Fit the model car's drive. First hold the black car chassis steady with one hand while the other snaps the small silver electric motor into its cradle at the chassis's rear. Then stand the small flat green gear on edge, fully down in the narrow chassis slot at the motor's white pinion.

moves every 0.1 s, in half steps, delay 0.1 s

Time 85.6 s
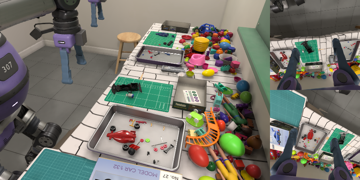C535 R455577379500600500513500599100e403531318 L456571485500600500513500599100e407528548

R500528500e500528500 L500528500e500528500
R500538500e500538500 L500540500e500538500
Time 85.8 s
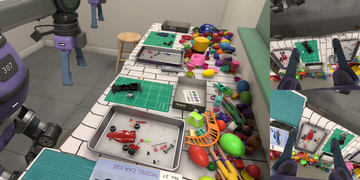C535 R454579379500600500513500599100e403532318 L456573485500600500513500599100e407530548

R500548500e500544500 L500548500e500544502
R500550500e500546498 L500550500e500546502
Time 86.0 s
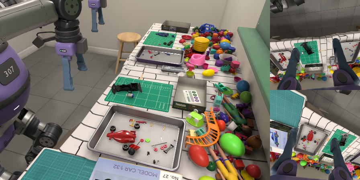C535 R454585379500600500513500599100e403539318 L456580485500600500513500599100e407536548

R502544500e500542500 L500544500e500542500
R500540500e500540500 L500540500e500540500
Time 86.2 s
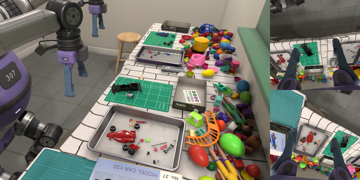C535 R455589379500600500513500599100e403542318 L456584485500600500513500599100e407539548

R500540500e500540500 L500538500e500540500
R500540500e500540500 L500538500e500540500
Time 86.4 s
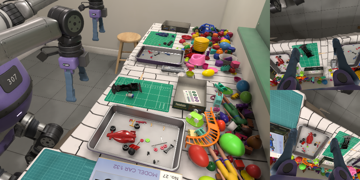C535 R455595379500600500513500599100e403549318 L456589485500600500513500599100e407546548

R500538500e500540500 L500538500e500540500
R500538500e500540500 L500540500e500540500
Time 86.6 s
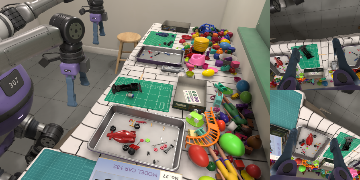C535 R455599379500600500513500599100e403553318 L456594485500600500513500599100e407550548

R500540500e500540500 L500542500e500540500
R500540500e500540500 L500538500e500540500
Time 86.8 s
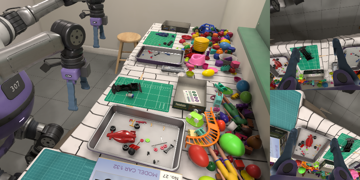C535 R455604379500600500513500599100e403558318 L456598485500600500513500599100e407555548

R500540500e500540500 L500538500e500540500
R500534500e500538500 L500536500e500538500
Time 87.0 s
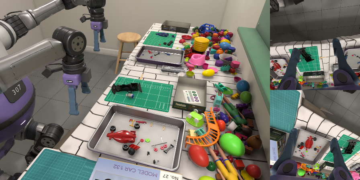C535 R455608379500600500513500599100e403562318 L456602485500600500513500599100e407559548

R500524500e500532502 L500526500e500532498
R500512500 L500512500e500518498
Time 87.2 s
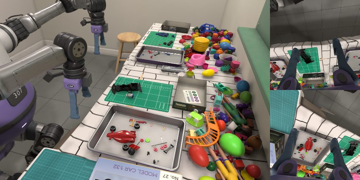C535 R455611379500600500513500599100e403564318 L456605485500600500513500599100e407561548

L500502500
hold
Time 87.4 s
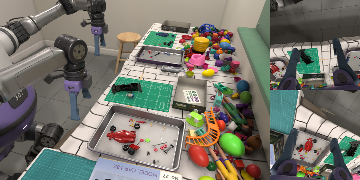C535 R455611379500600500513500599100e403566318 L456606485500600500513500599100e407563547

hold
hold
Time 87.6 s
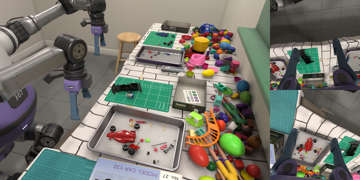C535 R455611379500600500513500599100e403566318 L456606485500600500513500599100e407563547

R502502508502508498460 L508504492500494500460
R505504520504520494460 L515508481500486500460
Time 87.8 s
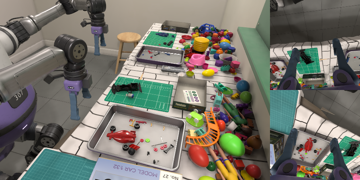C535 R455611379500600501516499599100e403566318 L457606485500600500511500599100e408563547

R511508536505538486460 L529514463500474500460
R516512549509556480500 L542518446500462500460
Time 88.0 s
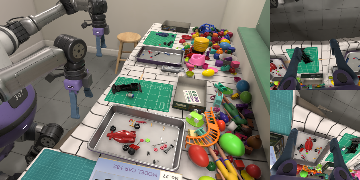C535 R456612383505600502529497596081e404566319 L459607481500600500502500600063e411563544

R519514563515570475475 L555524432500450500500
R521516571519578473500 L565528419500440500500
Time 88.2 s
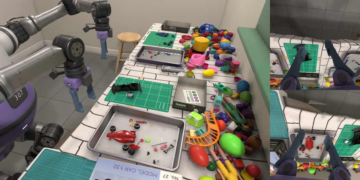C535 R458614390516599504552488585060e405566321 L465610474499600500483500599048e417562536

R523518577523582473500 L569530415500438498500e552494408
R523516577529584473500e518492539 L569530413500438498500e548498402
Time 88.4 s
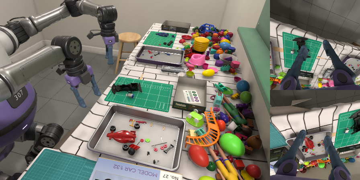C535 R461616399527596505573476563056e407566325 L473613464499600500461499592048e423562526

R521514575535582475500 L569530413500436498500e544508398
R523514575539578474500 L569532413500436498500e538514392
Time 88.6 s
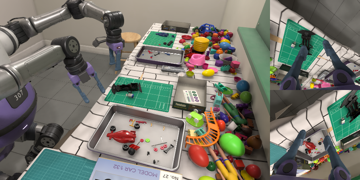C535 R463617407539592507586461534056e409565330 L480616455499600501440499580048e428562514

R523516575543576474500 L567534415498438498500
R523516575547574476500 L563534421498440498500
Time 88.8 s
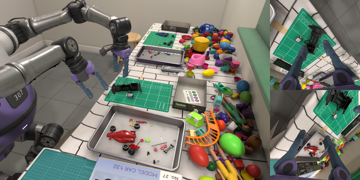C535 R466619415550586508587450502056e411566335 L488620445499600500423499563048e431565502

R521516577553572476500 L550540440500450498500
R521514575557568476500 L534544459500460498500
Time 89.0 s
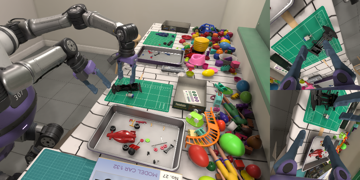C535 R468621424560580509578445469056e414569342 L493624438499600500412499547048e433568490

R521514575561564478500 L519538479500474498500
R523514575565562477500 L506528494500486498500
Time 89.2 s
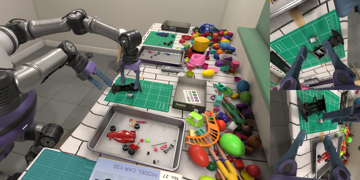C535 R470622432569572511562450440056e416574348 L496629435499600500407499537048e434572485

R523516575567558477500 L502514500
R523518571569554477500
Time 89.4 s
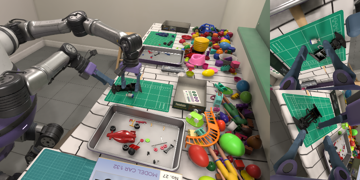C535 R473624441577563512542464417056e418581356 L496631435499600500406499534048e434572486

R526526555563546479500 L500500500
R526532539553536484500e498542544
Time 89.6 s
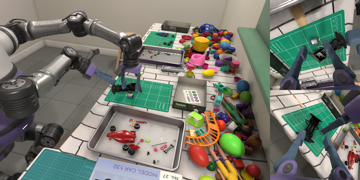C535 R476626448583554511524483404056e418589362 L496631435500600500406500534048e434572486

R521530519536524489500e499510530 L500500500
R514522505520512493500e499500514
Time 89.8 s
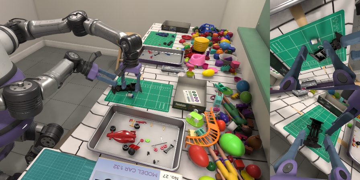C535 R478630450587548511514497401056e418591366 L496631436500600500406500534048e434572486

R508512498
R504502498
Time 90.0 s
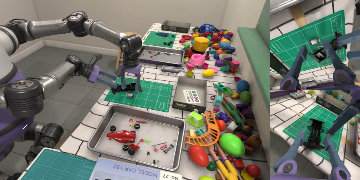C535 R479631450588547511512500401056e418590366 L496630435500600500406500534048e434571486

R500504500500500500500
hold
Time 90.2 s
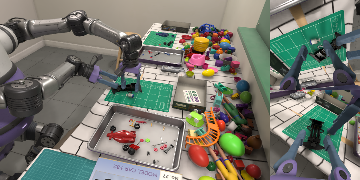C535 R479631450588547511512500401056e418591366 L496631435500600500406500534048e434572486

R500500498 L500500500
R504504498500502500500 L500506502
